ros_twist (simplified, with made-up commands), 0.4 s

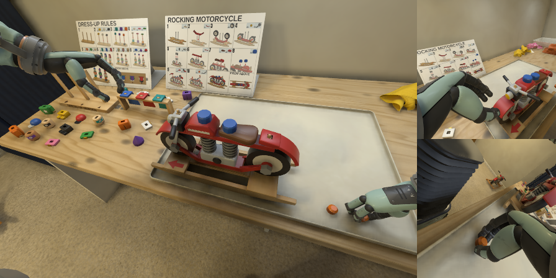R 457 -214 16, 0 0 -100, -17 99 0, 13, tips 12 25 104, 20 50 105, 5 50 105. L 472 343 265, -17 -62 -77, -97 26 1, 23, tips 13 -22 105, 18 -57 106, 3 -58 105. Base. Head 19 31. Camera 241 30 449, 61 28 -74, 31 -94 -10

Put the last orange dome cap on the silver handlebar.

right_twist: {linear: {x: 0.000, y: 0.000, z: 0.000}, angular: {x: 0.00, y: 0.00, z: 0.00}}
right_gripper: {position: 0.000}
right_thumb: {thumb_x: 0.000, thumb_y: 0.000, thumb_z: 0.000}
right_index: {index_x: 0.000, index_y: 0.000, index_z: 0.000}
right_middle: {middle_x: 0.000, middle_y: 0.000, middle_z: 0.000}
left_twist: {linear: {x: 0.000, y: 0.000, z: 0.000}, angular: {x: 0.00, y: 0.00, z: 0.00}}
left_gripper: {position: 0.075}
left_thumb: {thumb_x: -0.001, thumb_y: 0.072, thumb_z: -0.002}
left_index: {index_x: 0.005, index_y: -0.075, index_z: -0.001}
left_middle: {middle_x: 0.005, middle_y: -0.070, middle_z: 0.004}
cmd_vel: {linear: {x: 0.000, y: 0.000}, angular: {z: 0.000}}
head: {pan: 0.00, tilt: 0.00}
